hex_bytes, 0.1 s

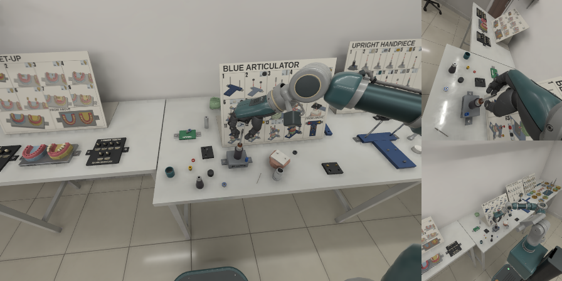R 95 372 349, -5 100 2, -93 -5 37, 16, tips 15 31 124, 24 62 125, 7 63 125, -10 40 66, -22 39 59. Base. Head -6 49. Camera 518, 0 75 66, 100 0 0

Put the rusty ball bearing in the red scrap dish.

8017FC87B800800800D3A800800800800800800800800800800800800800800800800800800800800
